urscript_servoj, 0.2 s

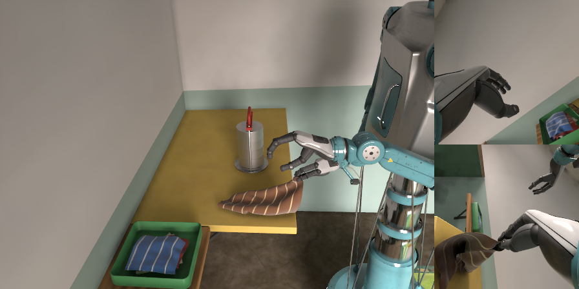R joints 4 12 -68 87 -92 -45 64, 362 35 149, 86 -7 -51, 39 73 56, 0, tips 14 41 125, 23 48 125, 4 48 126. L joints -19 2 3 136 -3 -27 6, 435 260 357, 79 6 -62, -61 -4 -79, 40, tips 15 -19 124, 21 -74 125, 4 -75 125. Torso joints 473. Base. Camera 439 1079 865, 16 -86 -48, -99 -14 -8
servoj([0.0651, 0.2150, -1.1857, 1.5182, -1.6010, -0.7780, 1.1209]) # right
rq_move(255) # right
set_thumb([0.014, 0.041, 0.125]) # right
set_index([0.023, 0.048, 0.125]) # right
set_middle([0.004, 0.048, 0.126]) # right
servoj([-0.3239, 0.0344, 0.0607, 2.3706, -0.0590, -0.4655, 0.1045]) # left
rq_move(148) # left
set_thumb([0.015, -0.019, 0.124]) # left
set_index([0.021, -0.074, 0.125]) # left
set_middle([0.004, -0.075, 0.125]) # left
set_torso([0.473])
set_base([0.000, 0.000, 0.0000])

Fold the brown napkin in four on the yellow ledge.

servoj([0.0355, 0.2126, -1.1598, 1.5689, -1.6001, -0.8345, 1.1818]) # right
set_thumb([0.017, 0.060, 0.118]) # right
set_index([0.020, 0.038, 0.121]) # right
set_middle([0.004, 0.043, 0.123]) # right
set_thumb([0.015, -0.019, 0.125]) # left
set_index([0.021, -0.075, 0.126]) # left
set_base([0.000, 0.000, 0.0003])
